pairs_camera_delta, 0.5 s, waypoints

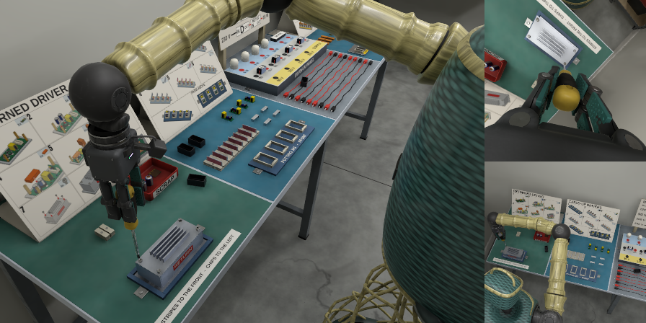R -215 79 700, -3 79 62, -18 60 -78, 31. Base. Camera 726, 3 -78 -62

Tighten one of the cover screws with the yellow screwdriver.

position x=+0 y=+0 z=+0 rotation rx=+1.4 ry=-46.2 rz=-36.4 grip=-5 | base forward=+0 left=+0 turn_left=+0.0
